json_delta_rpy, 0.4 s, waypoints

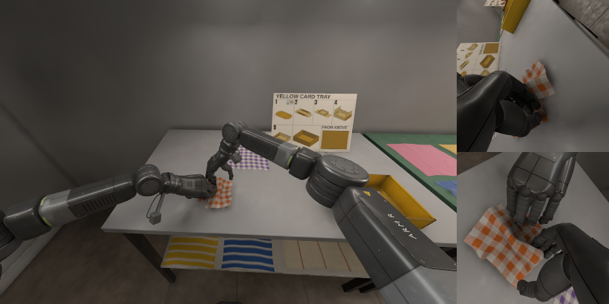R 539 45 875, 4 -26 -97, -14 95 -26, 52, tips 15 13 124, 21 80 125, 4 81 125, -12 81 121, -28 83 109. L 470 118 855, 38 -10 -92, -9 99 -14, 3, tips 15 -40 123, 21 -58 125, 4 -57 125, -12 -53 122, -28 -55 110. Base. Head 2 34. Camera 118 5 1355, 78 3 -62, 4 -100 0

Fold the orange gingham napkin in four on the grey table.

{"right": {"position": {"x": -0.6, "y": -11.4, "z": 0.2}, "rotation": {"roll": 0.0, "pitch": 0.1, "yaw": 0.0}, "thumb": {"thumb_x": 0.1, "thumb_y": -0.2, "thumb_z": 0.0}, "middle": {"middle_x": 0.0, "middle_y": 0.1, "middle_z": 0.0}, "little": {"little_x": 0.0, "little_y": 0.1, "little_z": 0.0}}, "left": {"position": {"x": 0.3, "y": 0.8, "z": -2.6}, "rotation": {"roll": 0.1, "pitch": 0.1, "yaw": 0.0}, "grip": 0.06, "thumb": {"thumb_x": 0.4, "thumb_y": 2.2, "thumb_z": 0.4}, "index": {"index_x": 0.1, "index_y": 0.1, "index_z": 0.1}, "middle": {"middle_x": 0.0, "middle_y": -0.8, "middle_z": 0.0}, "ring": {"ring_x": 0.0, "ring_y": -0.5, "ring_z": 0.0}, "little": {"little_x": -0.1, "little_y": -0.6, "little_z": 0.0}}, "base": {"forward": 0.0, "left": -0.2, "turn_left": 0.0}, "head": {"pan": -0.2, "tilt": 0.0}}
